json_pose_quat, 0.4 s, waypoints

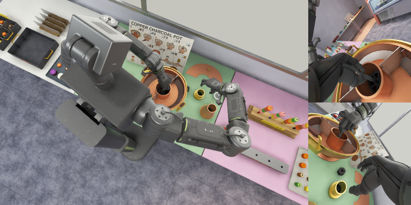R 457 -279 210, 3 9 -100, 15 99 9, 53, tips 13 7 105, 20 73 106, 5 72 105, -8 34 56, -18 33 50. L 312 -72 189, 2 -5 -100, 17 98 -4, 9, tips 13 -28 104, 20 -48 105, 6 -49 105, -8 -35 47, -18 -35 43. Base. Camera -17 -271 1228, 20 17 -96, 63 -77 0
{"right": {"position": [0.457, -0.279, 0.210], "rotation": [0.012, 0.073, 0.996, 0.044], "gripper": 0.053, "thumb": [0.013, 0.007, 0.105], "index": [0.020, 0.073, 0.106], "middle": [0.005, 0.072, 0.105], "ring": [-0.008, 0.034, 0.056], "little": [-0.018, 0.033, 0.050]}, "left": {"position": [0.312, -0.072, 0.189], "rotation": [0.010, 0.086, 0.996, -0.022], "gripper": 0.009, "thumb": [0.013, -0.028, 0.104], "index": [0.020, -0.048, 0.105], "middle": [0.006, -0.049, 0.105], "ring": [-0.008, -0.035, 0.047], "little": [-0.018, -0.035, 0.043]}, "base": [0.000, 0.000, 0.000]}

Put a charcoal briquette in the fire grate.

{"right": {"position": [0.362, -0.333, 0.221], "rotation": [0.024, 0.106, 0.993, 0.043], "gripper": 0.055, "thumb": [0.013, 0.006, 0.105], "middle": [0.005, 0.073, 0.105], "ring": [-0.008, 0.034, 0.055], "little": [-0.017, 0.033, 0.050]}, "left": {"position": [0.349, -0.045, 0.242], "rotation": [0.006, 0.073, 0.997, -0.028], "gripper": 0.026, "thumb": [0.013, -0.020, 0.104], "index": [0.020, -0.059, 0.105], "middle": [0.006, -0.059, 0.105], "ring": [-0.008, -0.034, 0.052], "little": [-0.018, -0.034, 0.048]}}
